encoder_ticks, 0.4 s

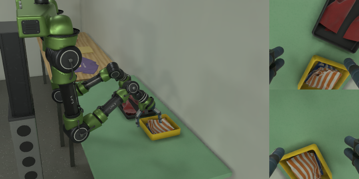R joints -15 -1 121 -25 -78 -148, 520 -158 183, 16 -2 -99, -93 34 -16, 105, tips 0 -62 146, 12 60 147, -12 61 147. L joints -15 -2 123 -26 -78 -147, 508 164 183, 16 3 -99, 91 37 16, 105, tips 0 62 146, 12 -61 147, -12 -61 147. Torso joints 733. Base. Camera -58 -1382 1014, 33 84 -43, 93 -36 3
1874,2042,3429,1760,1163,360,105,0,-62,146,12,60,147,-12,61,147,1874,2022,3449,1747,1155,377,105,0,62,146,12,-61,147,-12,-61,147,733,0,0,2048

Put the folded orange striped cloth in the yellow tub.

1878,1879,3571,1681,1180,414,126,0,-73,146,12,72,147,-12,72,147,1874,1865,3580,1655,1163,452,126,0,73,146,12,-72,147,-12,-72,147,733,0,0,2048
